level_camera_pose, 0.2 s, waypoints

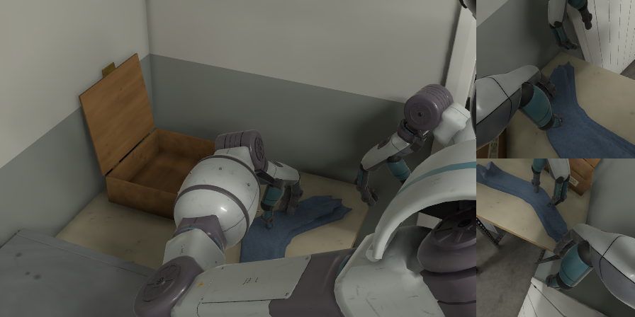R 354 909 1202, 26 96 -13, -84 29 46, 59, tips 21 18 153, 30 98 154, 6 98 155. L 102 936 1177, 1 100 0, -64 1 -77, 50, tips 21 -22 153, 30 -93 154, 6 -93 154. Base. Camera 1772, 0 55 83, 100 -1 0
R589727551526596487416529546059t500500500i500500500m500500500 L526734544501600500436501423050t500500500i500500500m500500500 B500500500

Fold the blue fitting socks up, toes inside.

R589727550527595486416530545059 L525738545501600501437501423050t501500500
